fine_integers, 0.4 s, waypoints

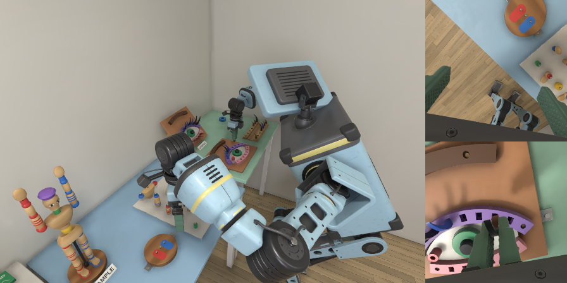R 465 -305 825, 0 -1 -100, -28 -96 1, 8. L 501 427 997, 1 0 -100, 34 -94 0, 110. Base. Camera 299 818 1492, 22 -82 -53, -97 -26 -1
46501,-30451,82459,30982,-4471,18,811,50071,42718,99725,-30937,-5416,-206,11000,0,0,0

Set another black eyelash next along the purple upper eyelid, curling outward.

48155,-25576,80614,31004,-4699,129,0,50035,42717,99741,-30946,-5417,-209,11000,12,-13,0
